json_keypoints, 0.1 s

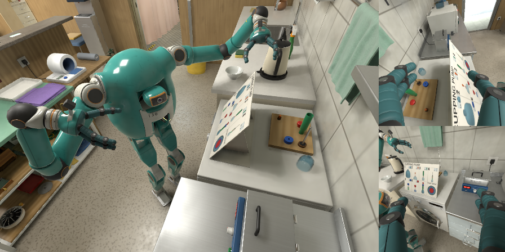R 330 -278 372, 54 76 -37, 80 -60 -6, 126, tips 0 -75 146, 12 74 147, -12 74 147. L 441 384 386, 53 -68 -50, -84 -49 -23, 99, tips 0 59 146, 12 -57 147, -12 -57 147. Base. Camera 827 -385 777, -55 46 -70, 69 72 -7
{"right": {"points": [265.4, -369.1, 416.9, 271.5, -234.5, 376.8, 388.4, -321.7, 368.1], "thumb": [0.0, -74.9, 145.6], "index": [11.5, 73.6, 146.7], "middle": [-11.5, 73.6, 146.7]}, "left": {"points": [376.9, 465.6, 445.4, 390.8, 354.5, 371.8, 491.2, 412.7, 399.6], "thumb": [0.0, 59.4, 146.0], "index": [11.5, -57.0, 146.9], "middle": [-11.5, -56.9, 146.9]}, "base": [0.0, 0.0, 0.000]}

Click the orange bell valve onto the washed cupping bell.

{"right": {"points": [265.2, -369.1, 416.5, 271.2, -234.6, 376.4, 388.2, -321.7, 367.7]}, "left": {"points": [395.3, 478.1, 434.4, 431.9, 386.8, 347.8, 510.7, 448.8, 379.7], "thumb": [0.0, 54.4, 146.0], "index": [11.5, -45.9, 146.9], "middle": [-11.5, -45.9, 146.9]}, "base": [0.2, -0.1, 0.000]}
